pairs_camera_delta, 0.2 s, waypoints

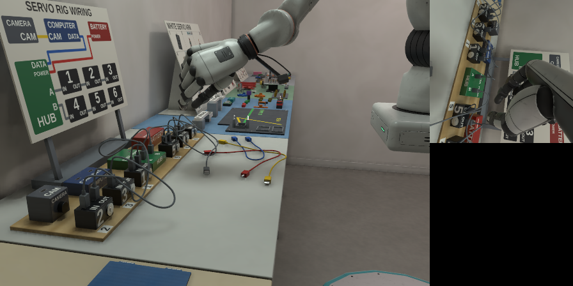R -67 -111 992, -53 51 68, -72 16 -68, 3, tips 30 46 177, 30 88 178, 8 53 98, -14 52 85, -30 52 79. Base. Camera 344, 1 -96 -28

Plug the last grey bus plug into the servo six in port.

position x=+9 y=+14 z=-14 rotation rx=-0.4 ry=+5.2 rz=+0.1 grip=-1 thumb thumb_x=+0 thumb_y=+0 thumb_z=+0 index index_x=+0 index_y=+0 index_z=+1 ring ring_x=+0 ring_y=-1 ring_z=+1 little little_x=+1 little_y=+0 little_z=+0 | base forward=+0 left=+0 turn_left=+0.0
